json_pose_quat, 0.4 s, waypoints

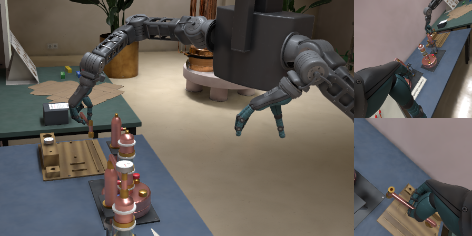R 442 -459 220, -31 10 -95, 89 -31 -32, 8, tips 16 37 123, 23 60 125, 6 60 125, -10 44 55. L 390 300 397, 0 0 -100, -58 82 0, 96, tips 15 12 123, 21 -106 124, 4 -106 125, -13 -107 122. Base. Camera 1390 920 851, -68 -64 -35, -70 71 5
{"right": {"position": [0.442, -0.459, 0.220], "rotation": [0.130, -0.804, -0.571, 0.100], "gripper": 0.008, "thumb": [0.016, 0.037, 0.123], "index": [0.023, 0.060, 0.125], "middle": [0.006, 0.060, 0.125], "ring": [-0.010, 0.044, 0.055]}, "left": {"position": [0.390, 0.300, 0.397], "rotation": [0.001, 0.303, -0.953, 0.002], "gripper": 0.096, "thumb": [0.015, 0.012, 0.123], "index": [0.021, -0.106, 0.124], "middle": [0.004, -0.106, 0.125], "ring": [-0.013, -0.107, 0.122]}, "base": [0.000, 0.000, 0.000]}

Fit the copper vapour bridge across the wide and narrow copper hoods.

{"right": {"position": [0.472, -0.325, 0.320], "rotation": [0.126, -0.821, -0.548, 0.094], "gripper": 0.000, "thumb": [0.017, 0.050, 0.119], "index": [0.022, 0.053, 0.123], "middle": [0.006, 0.053, 0.122]}}
